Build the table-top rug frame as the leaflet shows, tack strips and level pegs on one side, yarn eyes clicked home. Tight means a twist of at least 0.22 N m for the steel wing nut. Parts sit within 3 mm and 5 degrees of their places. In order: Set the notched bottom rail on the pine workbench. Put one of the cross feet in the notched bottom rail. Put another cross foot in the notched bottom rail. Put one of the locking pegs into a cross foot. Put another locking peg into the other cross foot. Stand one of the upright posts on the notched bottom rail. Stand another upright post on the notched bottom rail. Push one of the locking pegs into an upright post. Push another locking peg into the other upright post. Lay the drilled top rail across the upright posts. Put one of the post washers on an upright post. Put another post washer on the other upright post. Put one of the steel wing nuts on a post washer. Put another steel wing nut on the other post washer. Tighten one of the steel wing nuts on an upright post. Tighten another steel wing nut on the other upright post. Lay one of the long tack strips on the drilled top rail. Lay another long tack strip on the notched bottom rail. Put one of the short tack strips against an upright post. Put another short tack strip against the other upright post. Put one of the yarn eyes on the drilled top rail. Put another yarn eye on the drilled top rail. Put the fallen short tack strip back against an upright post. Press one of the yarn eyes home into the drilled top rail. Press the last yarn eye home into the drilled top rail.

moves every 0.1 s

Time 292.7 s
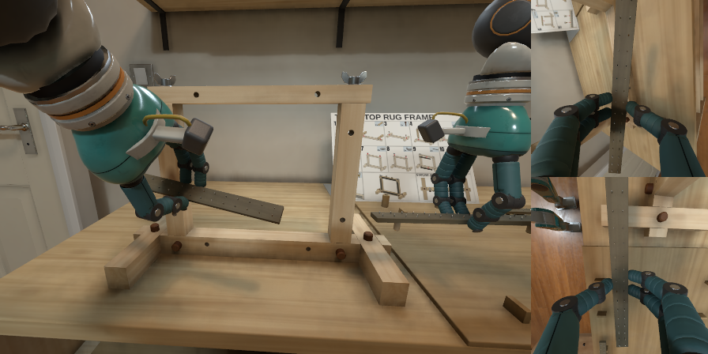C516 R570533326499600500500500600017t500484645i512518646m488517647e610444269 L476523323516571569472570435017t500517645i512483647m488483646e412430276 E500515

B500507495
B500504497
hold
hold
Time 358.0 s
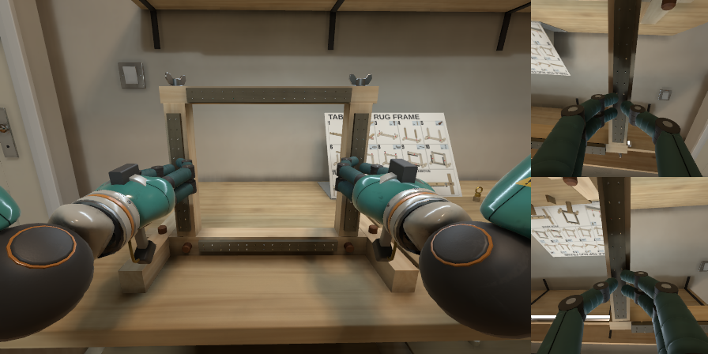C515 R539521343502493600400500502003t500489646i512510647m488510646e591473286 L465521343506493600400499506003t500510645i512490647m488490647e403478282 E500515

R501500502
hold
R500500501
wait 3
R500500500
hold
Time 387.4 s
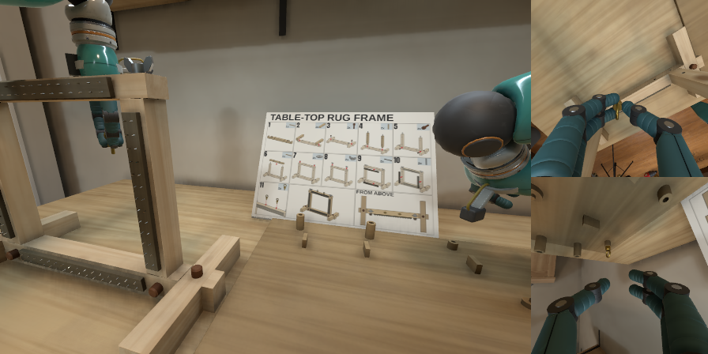C515 R605534338576558530466496594026t500478646i512521647m488521646e612473273 L432510357500600500562500421003t500511645i512492647m488491646e412468287 E500515

R528514505493522528500
R528514504495520530500
R528514504496518531500
R528513504497517531500
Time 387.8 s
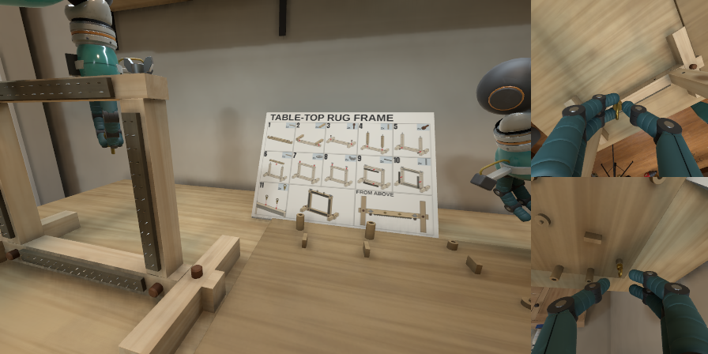C515 R616540340547588505498496600026t500478646i512521647m488521646e616473270 L432510357500600500562500421003t500511645i512492647m488491646e412468287 E500515

R528514503499516532500
R527514502501514532500
R523512502502512527500
R517509502502509521500
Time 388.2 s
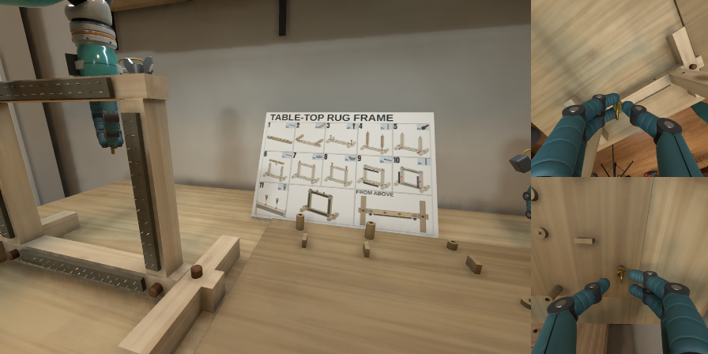C515 R625546341505600500520499598026t500478646i512521647m488521646e619477267 L432510357500600500562500421003t500511645i512492647m488491646e412468287 E500515

R508505501502505512500
R503501500
hold
hold
hold
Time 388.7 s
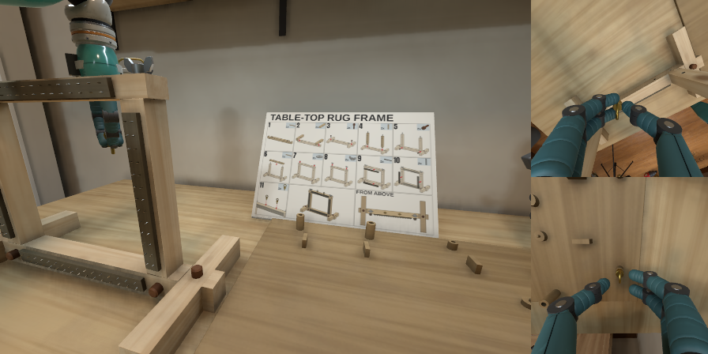C515 R627547341499600502522499597026t500478646i512521647m488521646e619479266 L432510357500600500562500421003t500511645i512492647m488491646e412468287 E500515

hold
hold
hold
R500501500
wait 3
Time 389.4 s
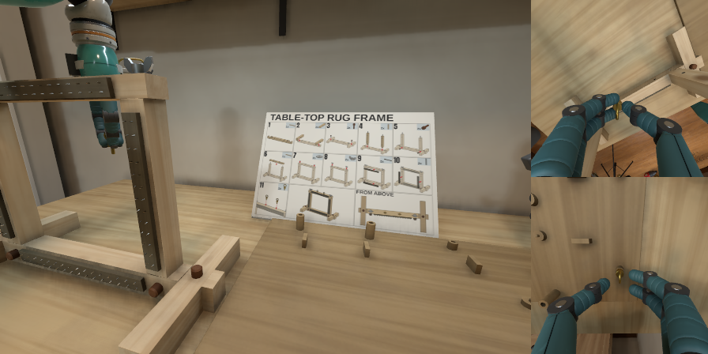C515 R627547341499600501522499597026t500478646i512521647m488521646e619479266 L432510357500600500562500421003t500511645i512492647m488491646e412468287 E500515

R499506499499504500500
R498513498499507500500
R498516498500506500500
R499514500
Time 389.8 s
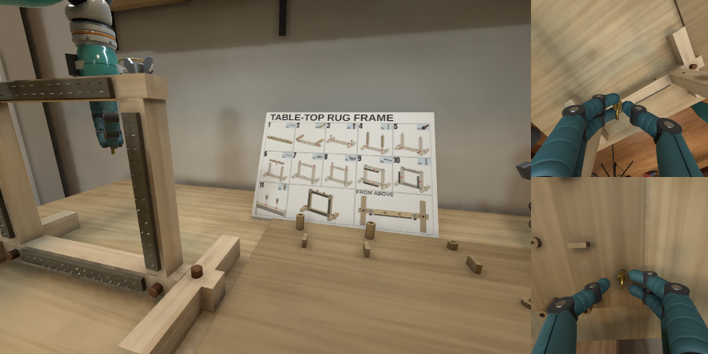C515 R626551340499600501529500596026t500478646i512521647m488521646e619481266 L432510357500600500562500421003t500511645i512492647m488491646e412468287 E500515

R500510500
R500507500
R500504500
hold
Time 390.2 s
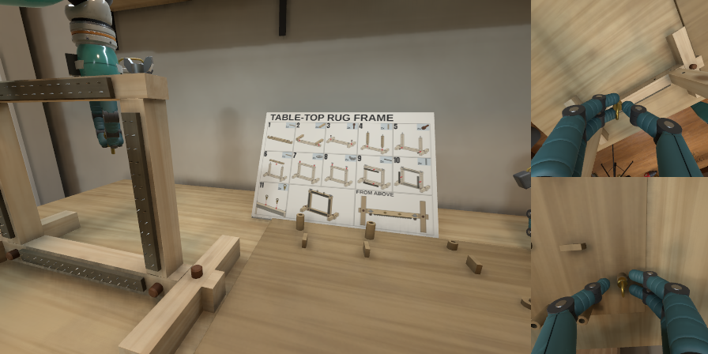C515 R626555340499600501530500595026t500478646i512521647m488521646e618483267 L432510357500600500562500421003t500511645i512492647m488491646e412468287 E500515

hold
Lt500493497i500505498m500506498
E502500
E519503
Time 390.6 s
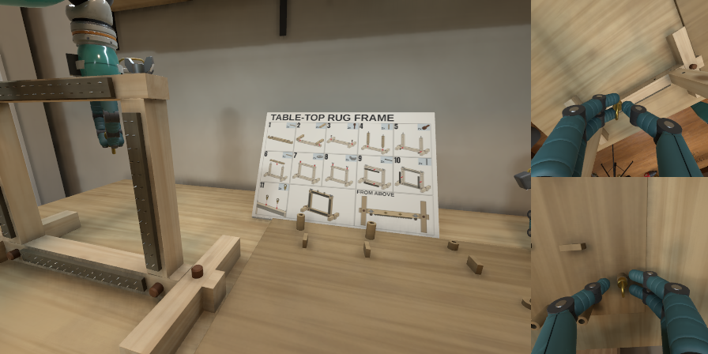C516 R627555340499600501530500595026t500478646i512521647m488521646e618483266 L433510357500600500561500421003t500511645i512492646m488491647e412468287 E500515

E548507
E581511
E603514
E607514
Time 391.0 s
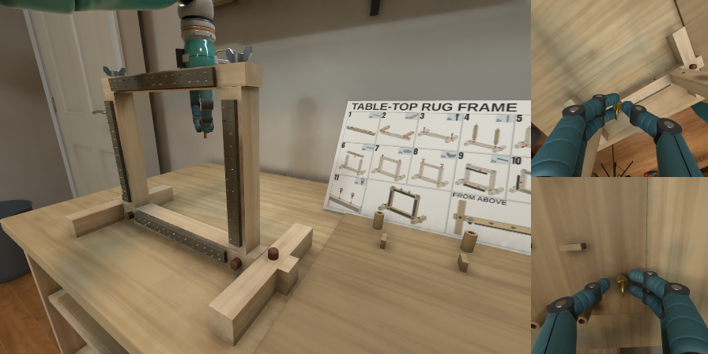C518 R653554301499600501555500583026t500478646i512521647m488521646e624482232 L471509371500600500538500407003t500511645i512492646m488491647e432467309 E516518

E591512
E560508
hold
hold
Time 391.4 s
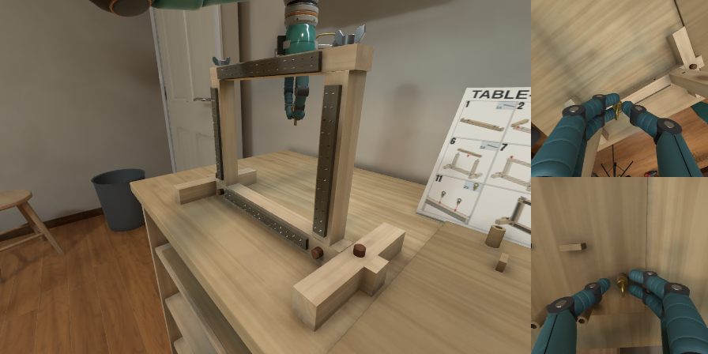C520 R668553249499600501579500561026t500478646i512521647m488521646e619481193 L518508373500600500506500400003t500511645i512492646m488491647e461466327 E535520

hold
hold
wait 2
Rt500504500i500496500m500497500
Rt500505500i500495500m500495500 Lt500496498i500504498m500506498
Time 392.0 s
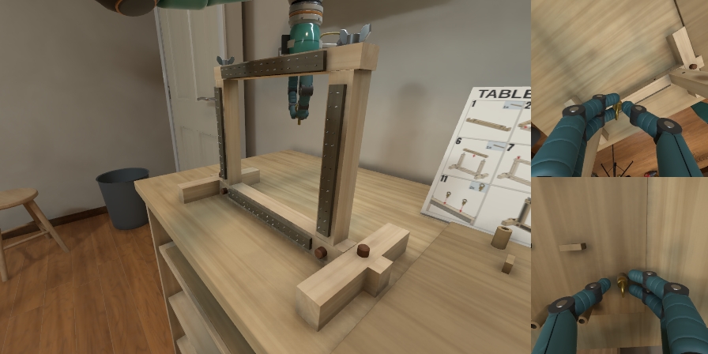C520 R668553248499600501579500561022t500480646i512519647m488519646e619481192 L520508373500600500505500400003t500511645i512492646m488491647e462466327 E535520

Rt500505500i500495500
Rt500505500i500495500m500495500
Rt500505500i500495500m500495500 Lt500495498i500503499m500505498
Rt500505500i500495500m500495500
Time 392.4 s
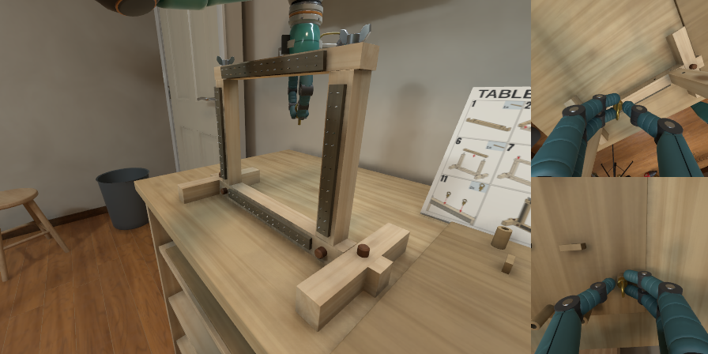C520 R668553248499600501579500561010t500486646i512513647m488514647e619481192 L520508373500600500505500400003t500512645i512492646m488491647e462466327 E535520

Rt500505500i500495500m500495500
Rt500505500i500495500m500495500
Rt500501500i500494500m500500499
Rt500503499i500498499m500498499
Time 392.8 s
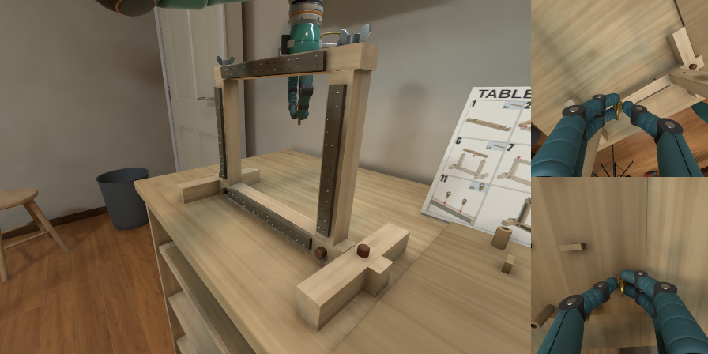C520 R668553248499600502579499561005t500489646i512509648m488512647e619481192 L520508373500600500505500400003t500512645i512492646m488491647e462466327 E535520

Rt500506497i500496498m500495498
R500500500t500507496
Ri500496498 L500498500
R500497500t500506498i500495498m500494498 L499486500
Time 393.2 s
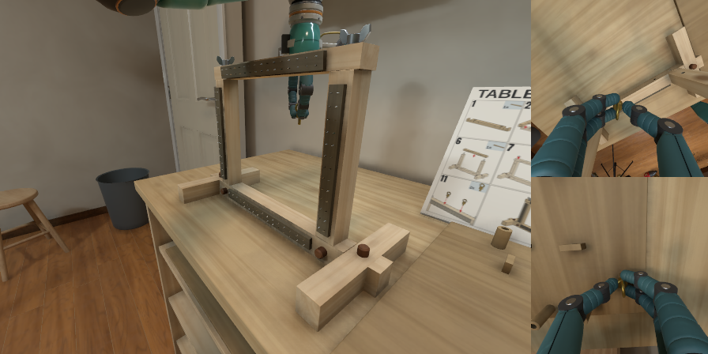C520 R668553248499600501579500561003t500490645i512509647m488511647e619481192 L519507373500600500505500400003t500512645i512492646m488491647e462466327 E535520

R500494500 L499471499
R500487500 L498455499
R500481499 L498446498
R501475499e502485497 L498440497
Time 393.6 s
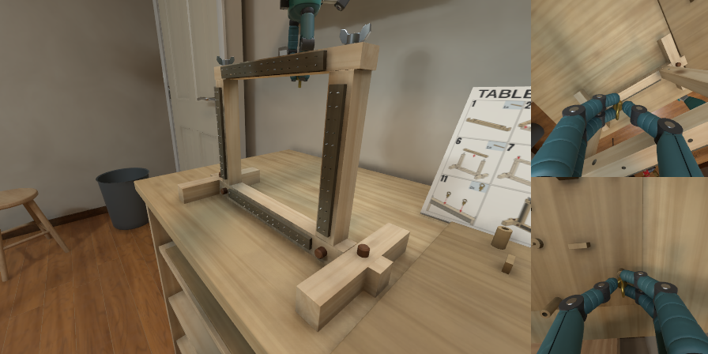C520 R668546248500600502579499561003t500490646i512509647m488511647e620478191 L519487372501600500505500400003t500512645i512492646m488491647e465456326 E535520

R499473500500500501500e502483498 L498442495500501500500
R491469502 L497455483500507500500e495469494
R483468505500499500500 L496471470501513500500e472480503
R472465509500497500500 L494480458501517500500e463486506
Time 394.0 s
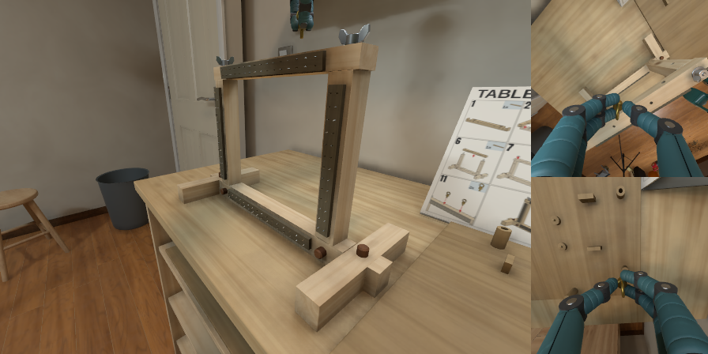C520 R663533249499600502579499562003t500490646i512509647m488511647e620471188 L517469363501600502492502400003t500512645i512492646m488491647e463443323 E535520

R460465513500496500500 L494486448500521500500t500493497i500504498m500506497e461486503
R454466515500496500500 L494489442500523500500t500492497i500505498e464480499
R452466515500496500500t500507497i500495498 L494489440500524500500m500507497e467474493
R451466515500496501500t500508497i500494498m500493498 L494491445499522500500e474473490
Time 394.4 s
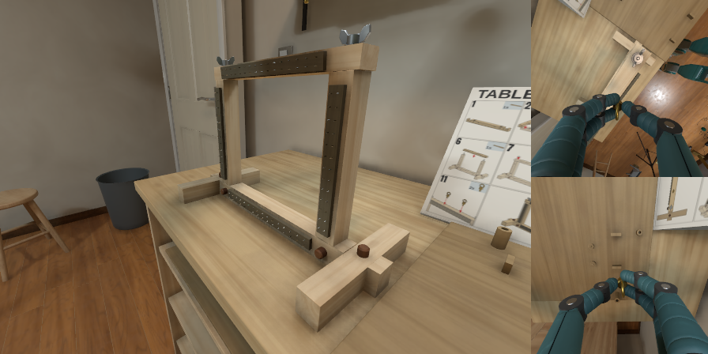C520 R643518255500600501574499567003t500490646i512509647m488511647e621464183 L515463339501600503459503409003t500511645i512492646m488491646e448435323 E535520

R451465516500495501500t500507497i500495498m500494498 L495492455499519500500e482477490
R450468516499495501500t500508496i500494497m500493497 L497496470499513500500e489488494
R451467516500496500500t500509496 L499498487
R451466516500496500500t500507497i500495498 L500500497
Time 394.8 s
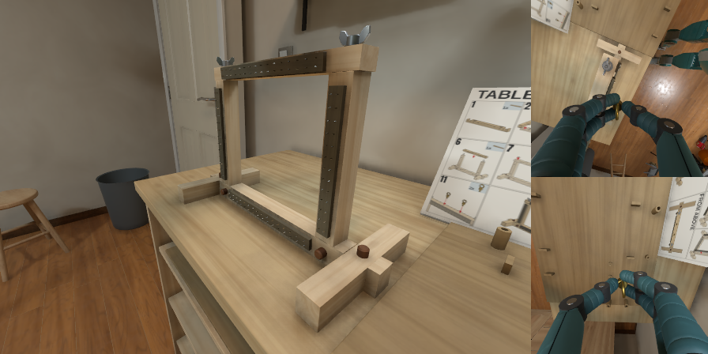C520 R621503262500600501570499572002t500491645i512508646m488511647e620458186 L514461328502600502446503416003t500511645i512492646m488491646e442428320 E535520

R452467516500495501500t500506498i500496499m500494498
R451466516500495501500 L500500500499500500500
R451466515500496500500e492478525
R451466515500496500500e489471525
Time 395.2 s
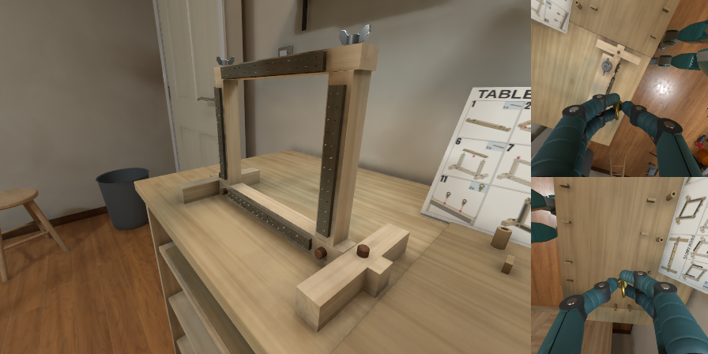C520 R600488268500600501564499577003t500490646i512509647m488511647e617451196 L514461328501600501446502416003t500511645i512492646m488491646e442428320 E535520

R451466515500495501500e486469525
R451466515500495501500e482466526
R451467515500496500500e480468526
R456470514500496500500e480473524
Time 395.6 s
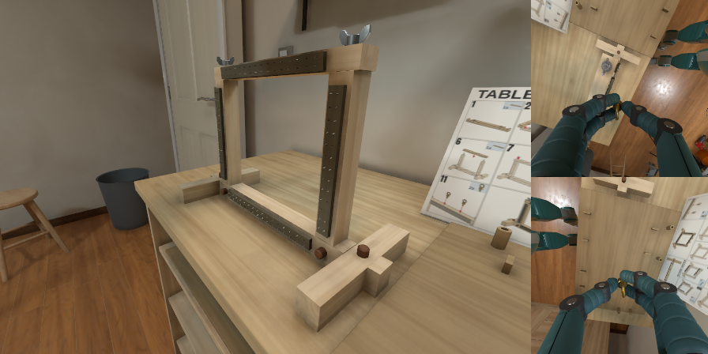C520 R578473274500600501559499581003t500490646i512509647m488511647e610437207 L514461328501600501446502416003t500511645i512492646m488491646e442428320 E535520

R463475512500496500500e480474519
R476483507
R490493503
R499499500500500501500
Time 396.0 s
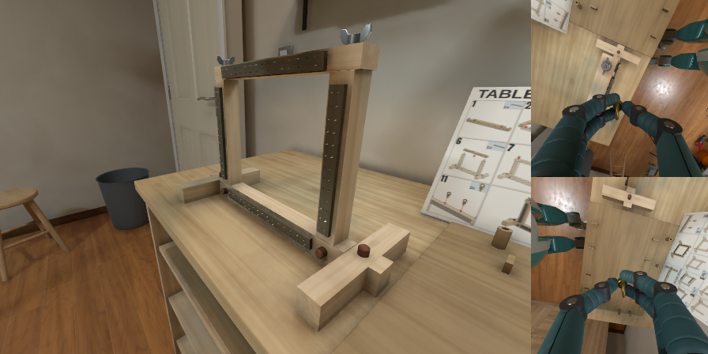C520 R570467277500600500557500582003t500490646i512509647m488511647e604430213 L514461328502600501446502416003t500511645i512492646m488491646e443428320 E535520

hold
hold
hold
B500503499
B500506498
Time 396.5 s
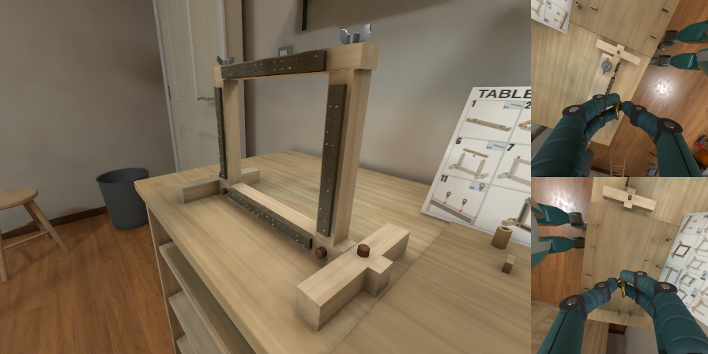C520 R570467277500600500557500582003t500490646i512509647m488511647e604430213 L514461328502600501446502416003t500511645i512492646m488491646e442428320 E535520

B501509496
B501512495
B501515495
B501517494
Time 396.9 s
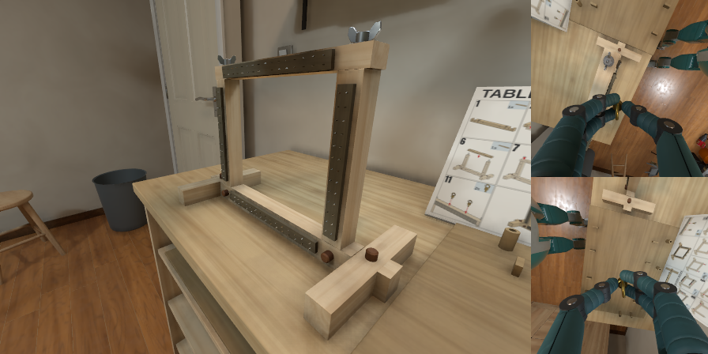C520 R570467277500600500557500582003t500490646i512509647m488511647e604430213 L514461328501600501446502416003t500511645i512492646m488491646e442429320 E535520

B501519492
B501522491
B502525491
B502528490
